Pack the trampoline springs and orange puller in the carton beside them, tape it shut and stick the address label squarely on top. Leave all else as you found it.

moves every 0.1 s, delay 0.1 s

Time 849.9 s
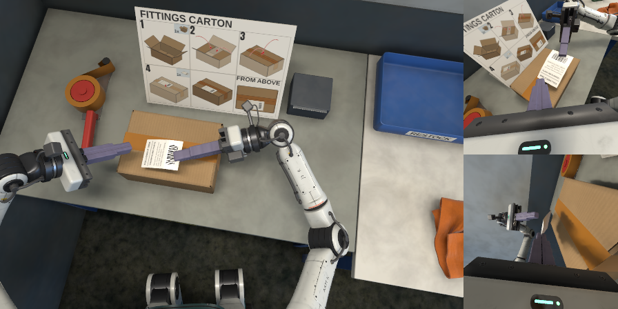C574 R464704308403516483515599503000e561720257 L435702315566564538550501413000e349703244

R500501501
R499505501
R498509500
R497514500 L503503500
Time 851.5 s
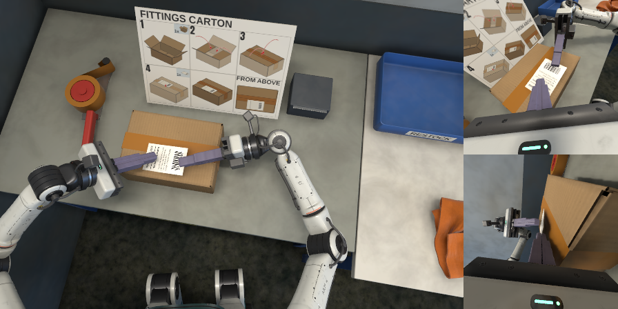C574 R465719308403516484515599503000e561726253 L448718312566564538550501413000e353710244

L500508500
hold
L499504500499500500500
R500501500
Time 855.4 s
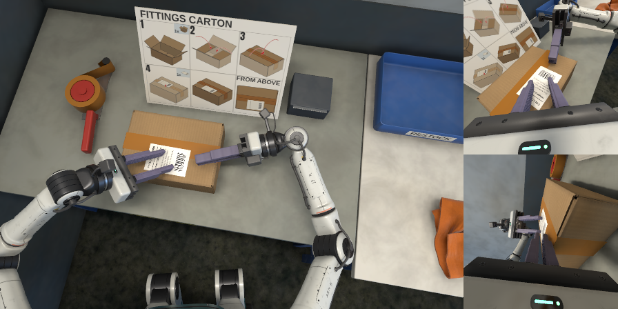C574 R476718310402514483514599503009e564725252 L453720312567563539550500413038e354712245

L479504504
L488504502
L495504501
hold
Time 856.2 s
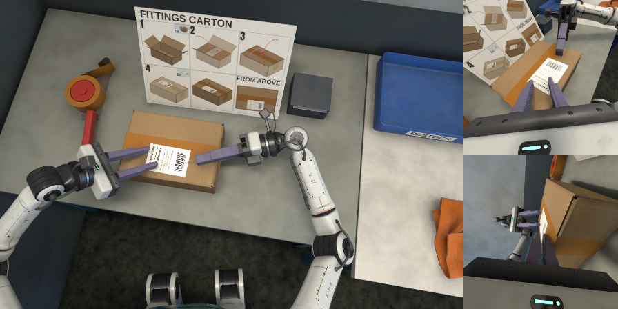C574 R476718310402514483514599503009e564725252 L445720313567564538550499413038e351711242

R511482503 L501474501
R511472502500500499511 L500465500501500501513
R510464502 L500463500
R508458501500500500540 L500465500500500500539
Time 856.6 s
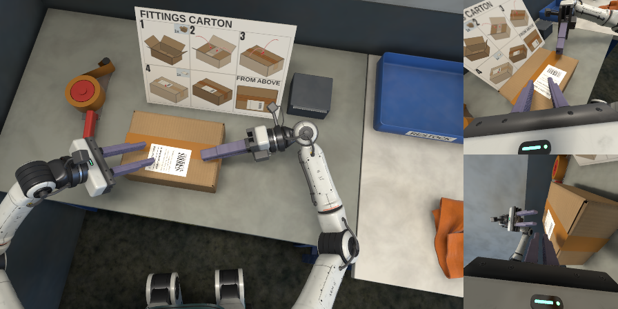C574 R481709311403516483516599502010e567721253 L446708313566564538550501413038e352706246

R503453500500500500540 L500473500
R498452500500500500540 L500483500
R497460500500500501540 L500493500
R498472499500500501526e496491507 L500498500
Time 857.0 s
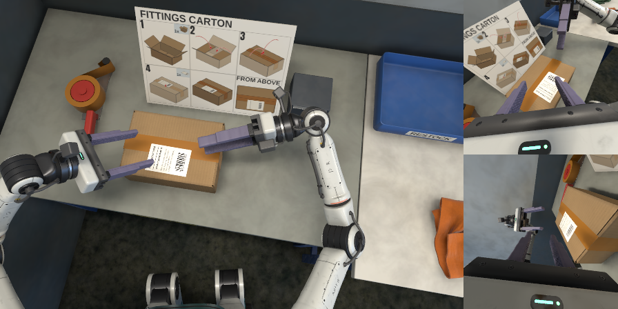C574 R482689311403516483516599503050e567712257 L446698313566564538550500413077e354700249

R500486500
R500496500
hold
hold
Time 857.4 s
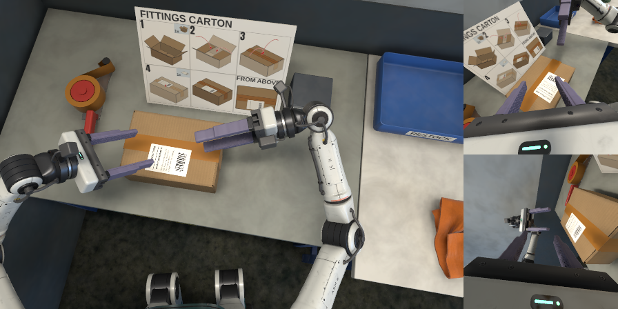C574 R482684311403516483515599503076e566709259 L446697313566564538550500413077e354700250

hold
hold
hold
hold
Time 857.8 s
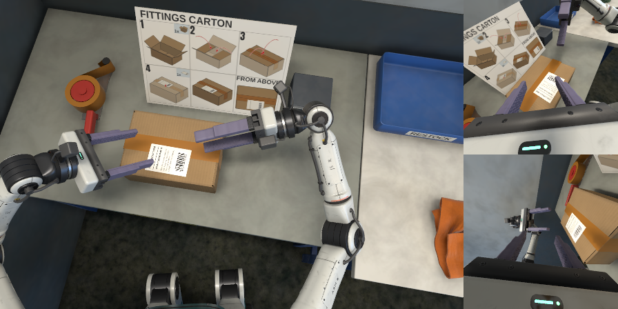C574 R482684311403515483515599503076e566709259 L446698313566564538550500413077e354700250

hold
hold
hold
hold
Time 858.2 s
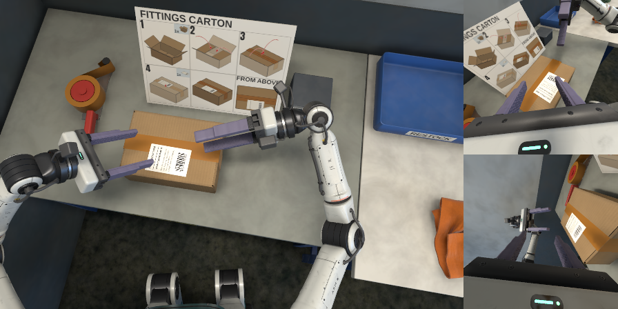C574 R482684311403515483515599503076e566709259 L446698313566564538550500413077e354700250

done
